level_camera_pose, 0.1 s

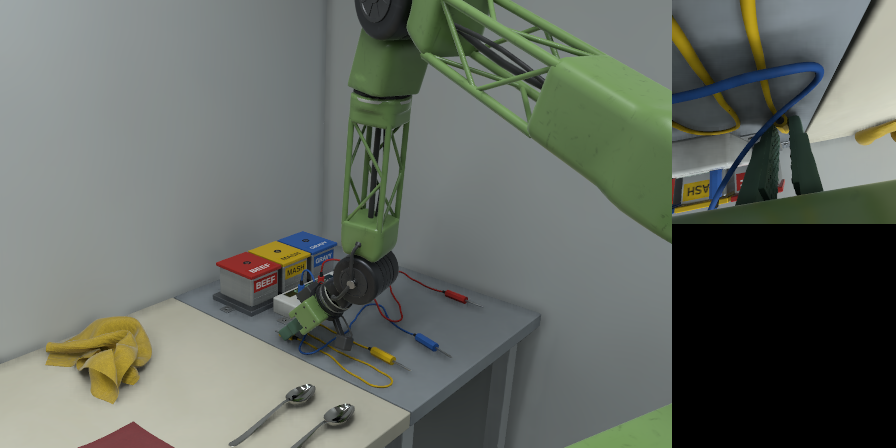R -79 655 1201, -60 71 38, -53 0 -85, 12. Base. Camera 662, 1 34 94, 100 -3 0
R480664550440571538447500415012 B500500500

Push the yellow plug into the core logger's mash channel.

R481662551440571538448502414000
